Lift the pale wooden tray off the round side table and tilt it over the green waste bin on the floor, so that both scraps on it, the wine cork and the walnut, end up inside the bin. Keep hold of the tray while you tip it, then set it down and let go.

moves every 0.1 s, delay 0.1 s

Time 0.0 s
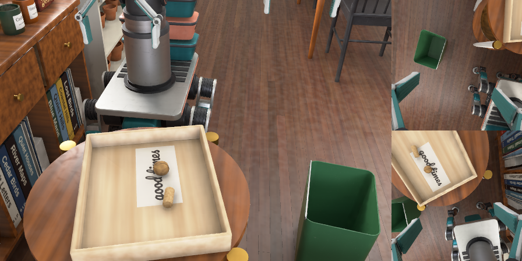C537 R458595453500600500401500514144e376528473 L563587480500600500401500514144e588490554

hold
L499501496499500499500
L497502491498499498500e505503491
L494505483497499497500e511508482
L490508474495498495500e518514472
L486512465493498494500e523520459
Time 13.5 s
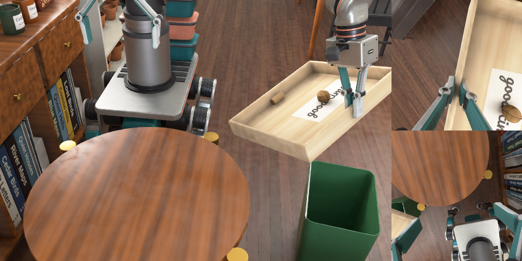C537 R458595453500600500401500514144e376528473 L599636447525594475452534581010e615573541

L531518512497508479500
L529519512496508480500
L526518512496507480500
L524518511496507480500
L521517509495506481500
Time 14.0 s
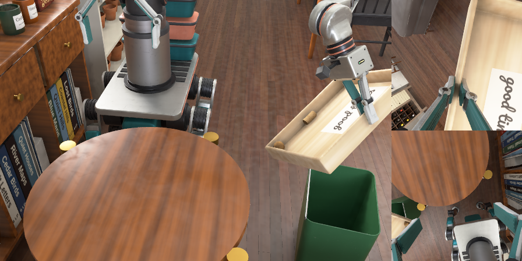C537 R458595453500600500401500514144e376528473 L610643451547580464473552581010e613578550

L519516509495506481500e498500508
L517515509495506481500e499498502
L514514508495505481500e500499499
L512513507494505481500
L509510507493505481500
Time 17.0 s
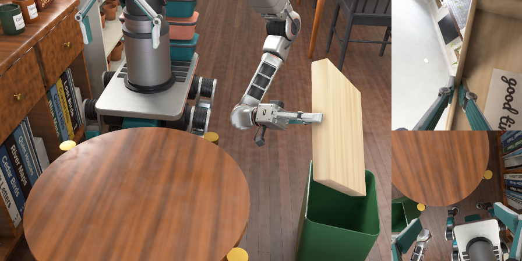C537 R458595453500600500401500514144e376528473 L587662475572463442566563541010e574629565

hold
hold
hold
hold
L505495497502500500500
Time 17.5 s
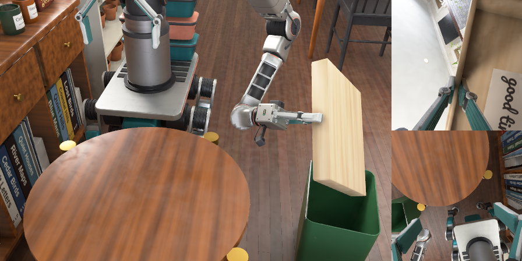C537 R458595453500600500401500514144e376528473 L587662475572463442566563541010e574629565

L512491493503500503500
L522486488506500507500
L530483484508500511500
L536481480510500514500e544464493
L539481478511501516500
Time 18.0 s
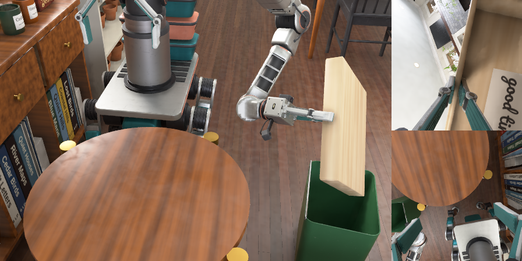C537 R458595453500600500401500514144e376528473 L596657470577479439556569547010e585620565

L539483477511501517500
L538486478512501518500
L535490479512500519500
L533495481512500519500e533453483
L529499483512500519500e529453481
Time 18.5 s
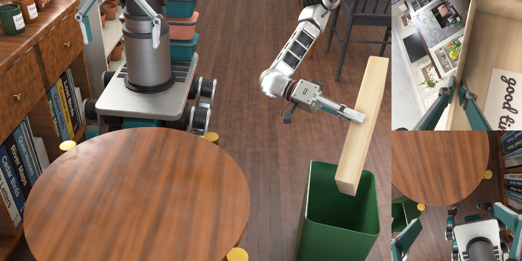C537 R458595453500600500401500514144e376528473 L612652461577512438535574558010e603600560

L525501485512499519500e525455481
L518501488513498519500e520459484
L511499490512497520500e514466486
L504495492512496520500e510472490
L498491493511495520500e506480493
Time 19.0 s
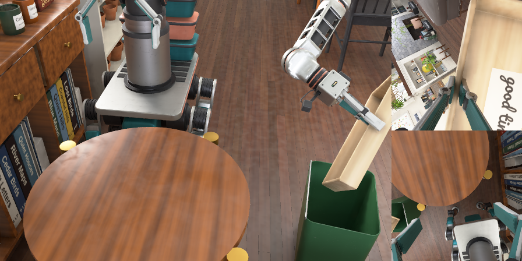C537 R458595453500600500401500514144e376528473 L620653456570545445510570571010e612582555

L492487493511495519500
L488484492510495520500
L484482492509495520500
L482481492508494520500
L479480491508494520500
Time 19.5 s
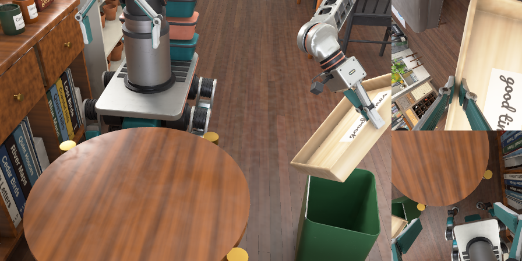C537 R458595453500600500401500514144e376528473 L615647453556572459484558580010e613578553

L478479491508494521500
L476478490508493521500
L474478490508492521500
L471478489507492521500
L469479489507491521500
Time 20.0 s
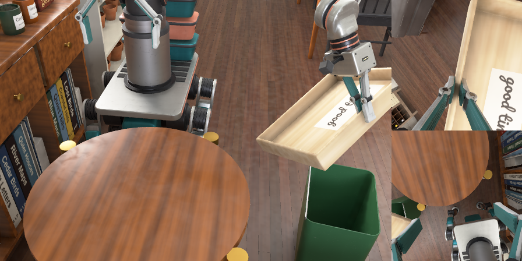C537 R458595453500600500401500514144e376528473 L606640450537589471462542583010e614576547

L467479488506491522500
L466480487505490522500
L463480486505489522500
L461481486504488521500
L457482484503487520500
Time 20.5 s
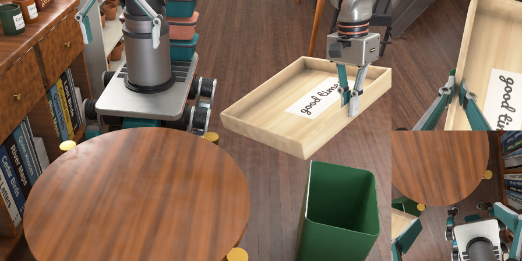C537 R458595453500600500401500514144e376528473 L590631444508598482439519577010e616568534

L453484482502486520500
L448486480502484518500
L444488479501482516500
L441491477501481512500
L437494476501480510500
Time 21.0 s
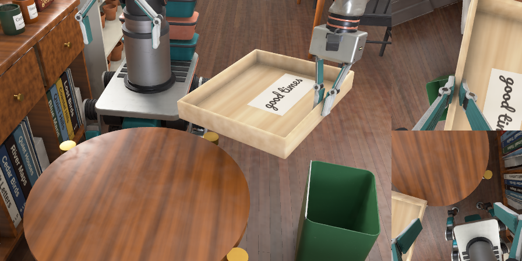C537 R458595453500600500401500514144e376528473 L568626435490598481419504559010e615558522

L436499474501479507500
L435504474501478505500e471454433
L435509473501477503500e462458428
L436513473501477503500e454464427
L436516473501478503500e449472430
